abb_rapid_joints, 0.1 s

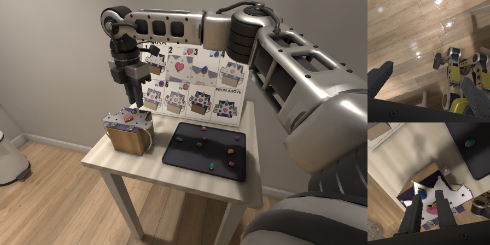R joints 103 35 -100 72 -79 91 -69, 542 -219 911, 0 0 -100, -96 -26 0, 22. L joints 20 116 15 115 -50 109 -149, 259 362 1089, 0 0 -100, 0 -100 0, 110. Torso joints 305. Base. Head -39 39. Camera 107 -53 1189, 60 -49 -63, -63 -78 0
T_ROB_R: MoveAbsJ [102.9,34.7,-100.1,72.3,-79.1,91.0,-68.6], vmax, fine, tool0;
T_ROB_R: g_MoveTo 22.0;
T_ROB_L: MoveAbsJ [20.3,116.3,15.0,115.3,-49.7,108.8,-149.1], vmax, fine, tool0;
T_ROB_L: g_MoveTo 110.0;
Set_torso [304.6];
Set_base [0.0,0.0,0.0];
Set_head [-38.9,39.2];

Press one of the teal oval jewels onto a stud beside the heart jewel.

T_ROB_R: MoveAbsJ [106.0,43.3,-100.4,82.5,-78.5,92.4,-48.8], vmax, fine, tool0;
T_ROB_R: g_MoveTo 26.0;
T_ROB_L: MoveAbsJ [20.3,116.4,15.0,115.3,-49.7,108.8,-149.1], vmax, fine, tool0;
